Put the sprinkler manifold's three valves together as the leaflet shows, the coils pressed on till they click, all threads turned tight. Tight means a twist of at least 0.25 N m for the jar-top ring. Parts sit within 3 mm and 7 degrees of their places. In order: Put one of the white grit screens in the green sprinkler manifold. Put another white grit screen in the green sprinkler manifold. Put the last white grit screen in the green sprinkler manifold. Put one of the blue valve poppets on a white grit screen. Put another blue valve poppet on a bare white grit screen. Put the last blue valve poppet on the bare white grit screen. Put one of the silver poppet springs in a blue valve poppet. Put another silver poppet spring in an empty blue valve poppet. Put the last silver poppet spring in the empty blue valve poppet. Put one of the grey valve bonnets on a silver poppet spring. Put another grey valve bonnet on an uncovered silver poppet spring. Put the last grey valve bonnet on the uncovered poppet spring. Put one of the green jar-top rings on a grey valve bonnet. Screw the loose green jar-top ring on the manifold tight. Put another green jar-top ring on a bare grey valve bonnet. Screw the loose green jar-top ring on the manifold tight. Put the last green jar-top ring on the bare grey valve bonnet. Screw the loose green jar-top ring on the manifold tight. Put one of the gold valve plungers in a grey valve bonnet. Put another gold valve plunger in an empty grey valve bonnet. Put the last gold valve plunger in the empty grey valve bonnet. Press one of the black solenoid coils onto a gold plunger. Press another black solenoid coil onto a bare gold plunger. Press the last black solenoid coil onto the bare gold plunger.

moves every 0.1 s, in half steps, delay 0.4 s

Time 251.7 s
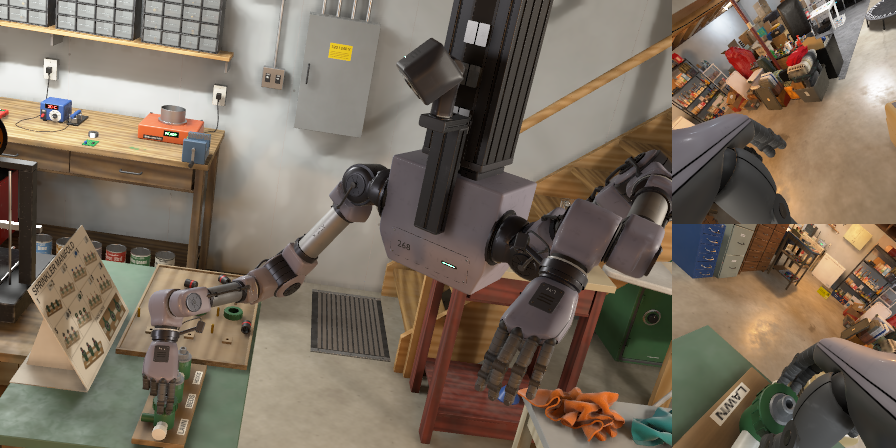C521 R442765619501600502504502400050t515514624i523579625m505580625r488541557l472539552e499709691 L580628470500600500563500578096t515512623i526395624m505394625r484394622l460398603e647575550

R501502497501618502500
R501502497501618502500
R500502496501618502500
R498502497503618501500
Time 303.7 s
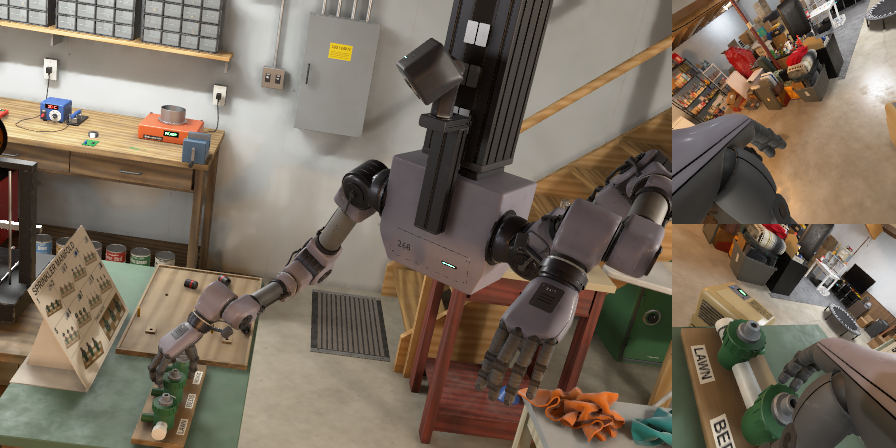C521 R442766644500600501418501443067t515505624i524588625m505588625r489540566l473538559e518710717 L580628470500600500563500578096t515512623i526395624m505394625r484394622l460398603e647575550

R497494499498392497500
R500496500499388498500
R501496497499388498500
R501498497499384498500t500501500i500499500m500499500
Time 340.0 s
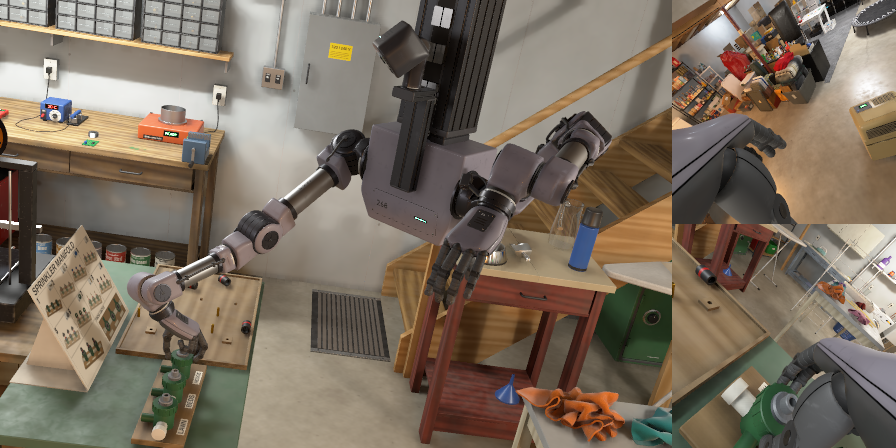C521 R442766671500600499598500522052t515513624i524581625m505581626r489540566l473538560e479684699 L571627537500600500563500577096t515512623i526395624m505394625r484394622l460398603e638575617

Rt502527495i499486498m500486497r500500497l500500498
R500496500l500500498
Rr500500497l500500498
Rt503527494r500501497l500500498
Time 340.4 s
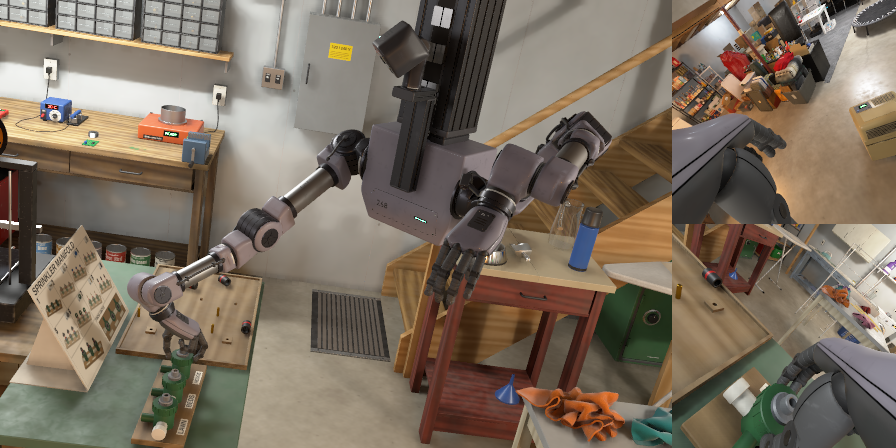C521 R442766671500600500597500524051t515515624i523580625m505581625r489540564l473538557e479683699 L571628537500600500563500577096t515512623i526395624m505394625r484394622l460398603e638575617

hold
Rr500501498l500501498
R499498498500518500500t504535491i499483497m500483495r500501498l500501498
R499498498500550500500t504536490i499482497m500482495
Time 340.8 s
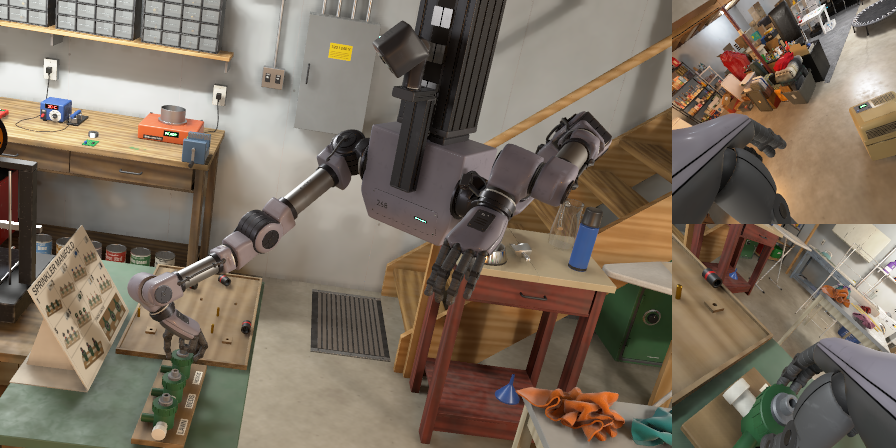C521 R442765671500600500597500524050t514515624i523579625m505580626r489540560l473538555e480684699 L571628537500600500563500577096t515512623i526395624m505394625r484394622l460398603e638575617

R498500501500576500500t504536490i499481497r500501499l500501499
R498500501500594500500r500501499l500501499
R500500500497606499500
R500500500497614499500t503533491i499481497m500482495l500501499
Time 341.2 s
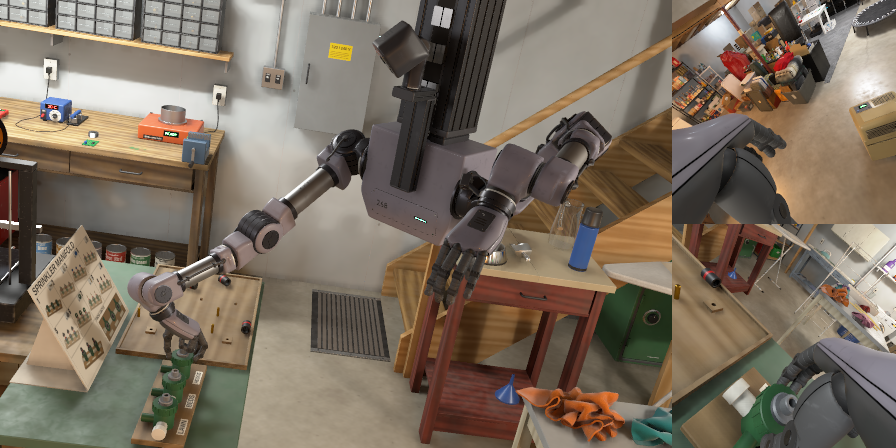C521 R442765671500600500598500520050t515515624i523580625m505580626r488541557l473539553e480685700 L571628537500600500563500577096t515512623i526395624m505394625r484394622l460398603e638575617

R499500498497612499500t503532492i499482497m500483495
R499500498498614501500t502530492i499483497
R499500498498612501500t502529493m500485496
R499500498498612501500i499484497
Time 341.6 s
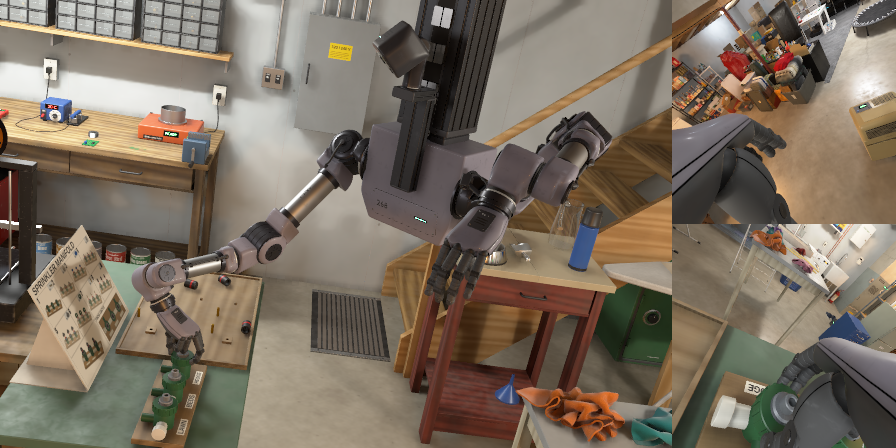C521 R442766671500600501595501467049t515516624i523580625m505580626r488542556l472540551e484701720 L571628537500600500563500577096t515512623i526395624m505394625r484394622l460398603e638575617

R497500499498614501500t502529493i499485498
R497500499498614501500
R497500499498614501500
R499500498500610500500
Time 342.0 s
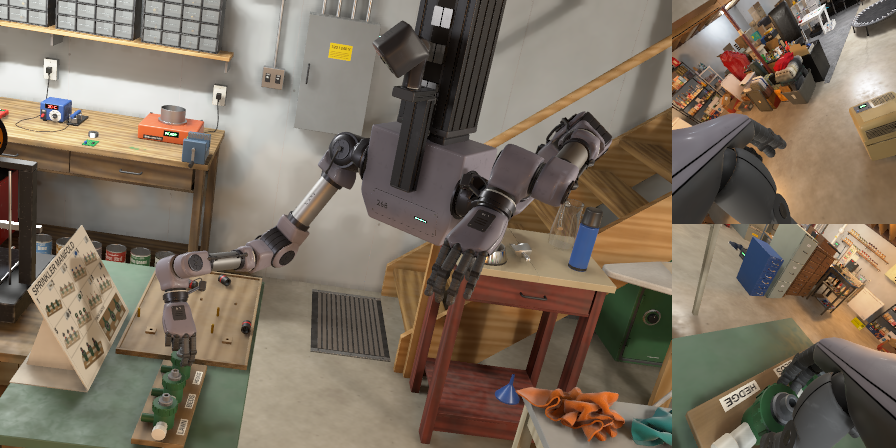C521 R442766671500600501535501406050t515515624i523580625m505580625r488543556l472540551e494712742 L571628537500600500563500577096t515512623i526395624m505394625r484394622l460398603e638575617

R499500498501610502500
R497502499501612502500
R497500499501612502500
R497500499503614501500
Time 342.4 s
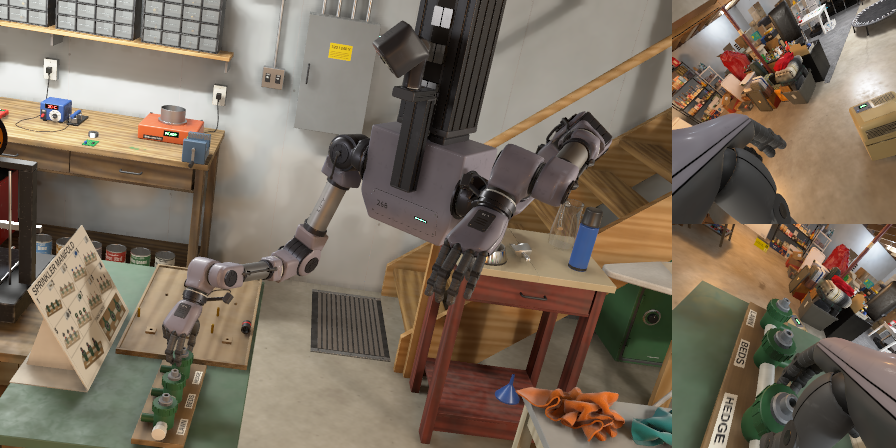C521 R442766671501600500455500411050t515515624i523580625m505580625r488543556l472540551e512719746 L571628537500600500563500577096t515512623i526395624m505394625r484394622l460398603e638575617

R497502499503612501500
R497502499503614501500
R498502501503614501500
R498500501503612498500
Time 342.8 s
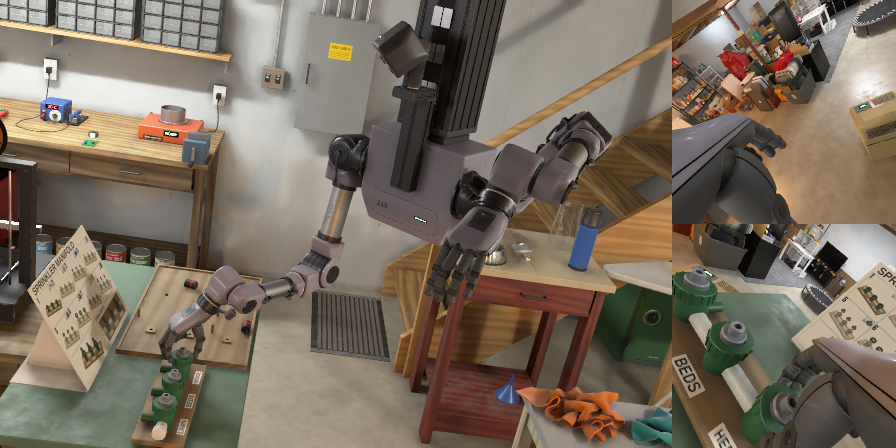C521 R442766671501600499405500469050t515515624i523580625m505580625r488543556l472540551e525720734 L571628537500600500563500577096t515512623i526395624m505394625r484394622l460398603e638575617

R498500501503608498500
R498500501502584499500
R499500503502556499500
R499500503501538497500
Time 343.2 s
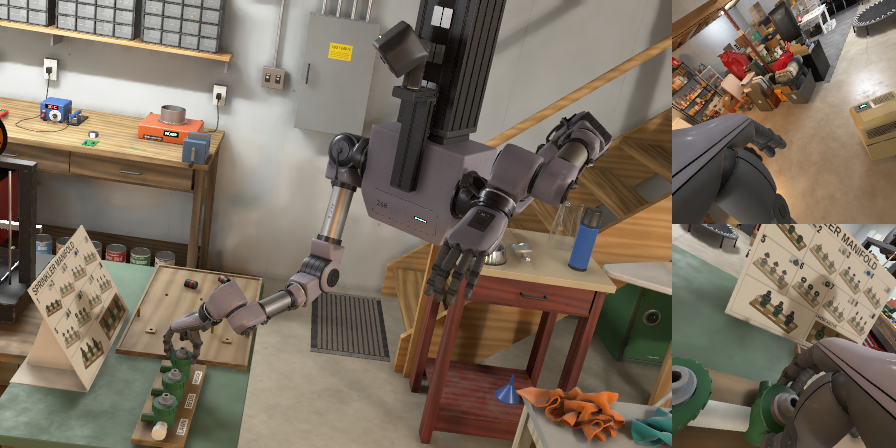C521 R442766670499600499412500547050t514515624i523579625m505580625r488543556l472540551e523716717 L571628537500600500563500577096t515512623i526395624m505394625r484394622l460398603e638575617

R499500503501534497500
R501500502502534499500
R501500502502532499500
R501500502501532497500
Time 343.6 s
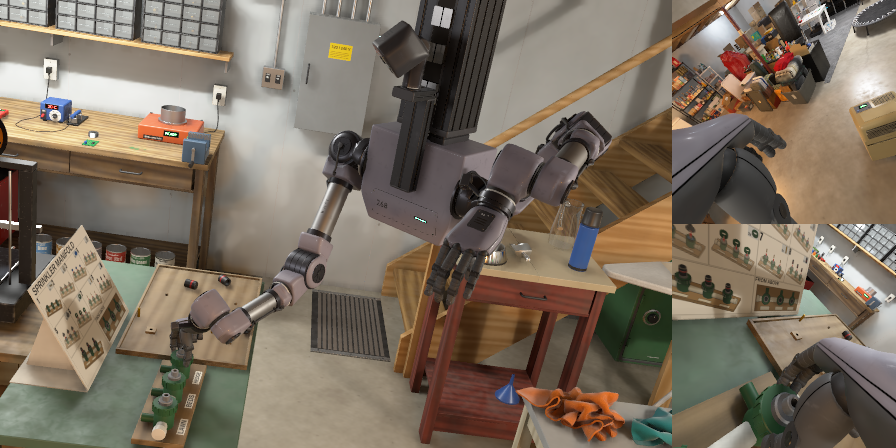C521 R441766671499600499453500588050t514515624i523579625m505580625r488543556l472540551e512708705 L571628537500600500563500577096t515512623i526395624m505394625r484394622l460398603e638575617

R501500502501532497500
R501500502500534500500
R501500502500534500500
R501500502500526500500t507529494
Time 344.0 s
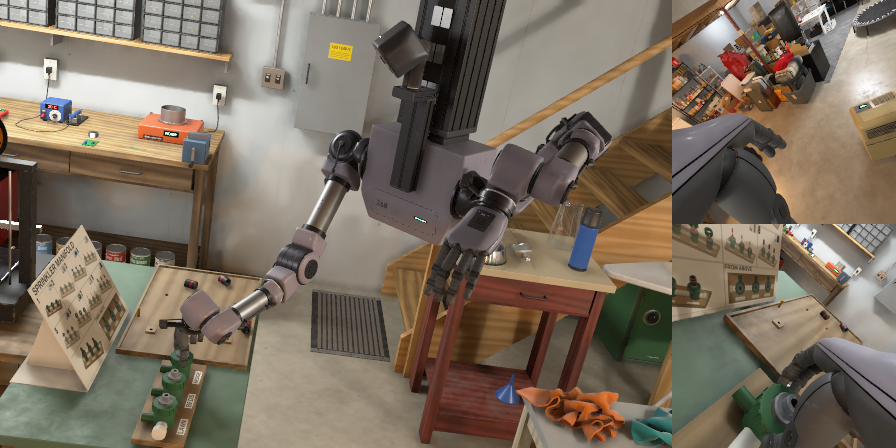C521 R441766671499600500475500597050t514515624i523579625m505580625r488543556l472540551e507704701 L571628537500600500563500577096t515512623i526395624m505394625r484394622l460398603e638575617

R500500500500490500500
hold
Rt509530493
R500500500500502500500
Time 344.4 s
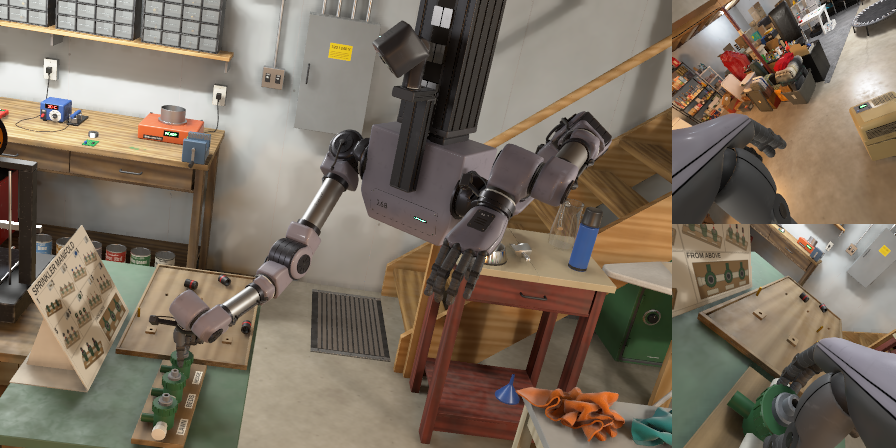C521 R441766671499600500498500600050t511515624i523579625m505580625r488543556l472540551e501699697 L571628537500600500563500577096t515512623i526395624m505394625r484394622l460398603e638575617

R500500500
R500500500500506500500t506533492i499484497m500485496
R500502500500516500500
R500502500500522500500
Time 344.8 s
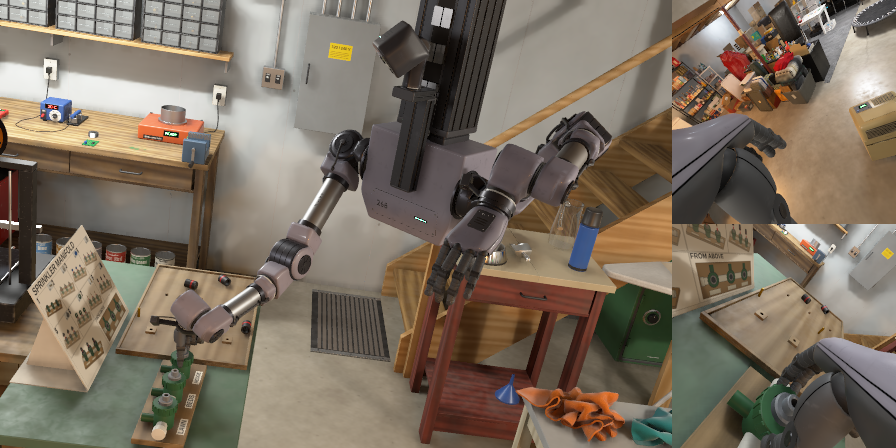C521 R441766671499600500493500600050t514514624i523579625m505580625r488543556l472540551e502700698 L571628537500600500563500577096t515512623i526395624m505394625r484394622l460398603e638575617

R500502500500516500500
hold
Rt511532492i499485497
hold
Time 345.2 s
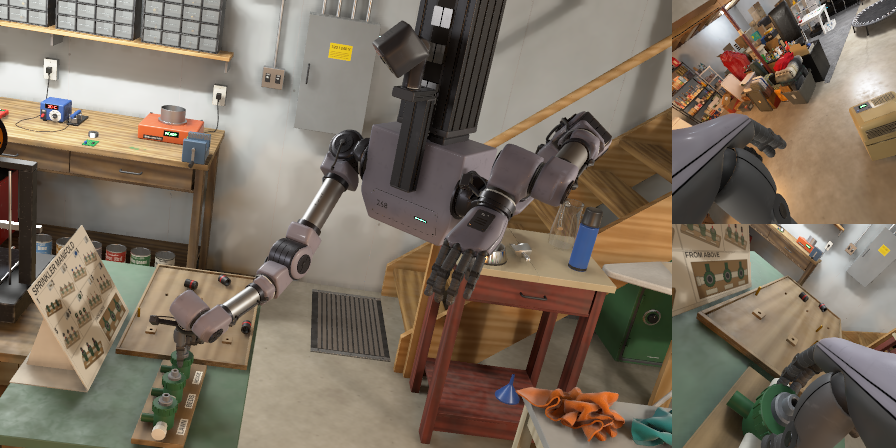C521 R441766671499600500498500600050t513515624i523579625m505580625r488543556l472540551e501699697 L571628537500600500563500577096t515512623i526395624m505394625r484394622l460398603e638575617

R503500501500500500500t507520497i499491499m500490498
R503500501500492500500t501503500i500498500m500498500
R502498499500490500500t499500500i500501500m500501500
Rt499500500
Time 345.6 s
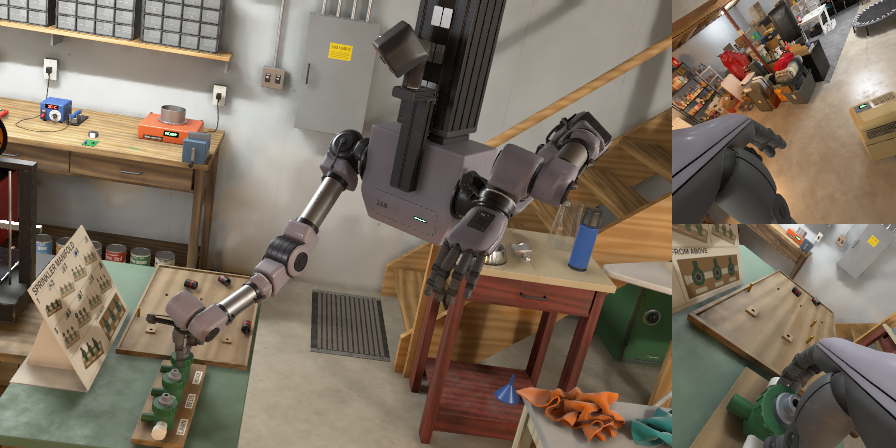C521 R441766671499600500503500600050t511515624i523579625m505580625r488543556l472540551e500698696 L571628537500600500563500577096t515512623i526395624m505394625r484394622l460398603e638575617

Rt499500500i500501500m500501500
R500500500500500500500t499500500m500501500
R500500500500488500500t499496499i500504500m500504500
R500500500500460500500t501491500i501508500m500508500r500498504l500498503
